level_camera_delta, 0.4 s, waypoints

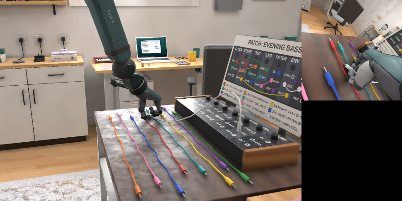R -1 372 1024, 3 100 -3, 79 0 62, 0, tips 19 39 104, 20 60 105, 6 43 71. Camera 1188, 0 28 96, 100 1 0

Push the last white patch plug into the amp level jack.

R499502499499500500500t501513493i502487494m500500495
